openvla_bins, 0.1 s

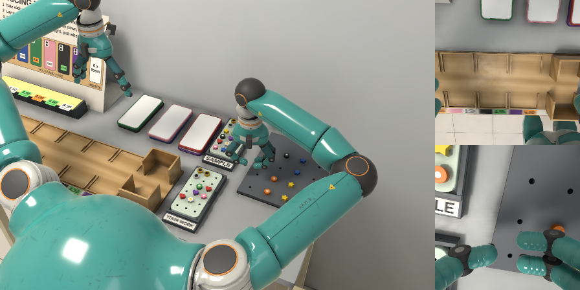R 89 53 1209, 6 73 68, 99 6 -15, 16, tips 0 -17 130, 12 16 131, -12 15 130. L -289 -155 1154, 0 72 69, 90 31 -33, 126, tips 0 75 145, 12 -74 147, -12 -74 147. Base. Camera 928, 0 -72 -69

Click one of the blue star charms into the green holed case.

147 123 133 128 126 129 32 128 128 128 128 128 128 128 128 128 128 128 128 128 128 128 255 128 128 128 128 128 128 128 128 128 128 128 128
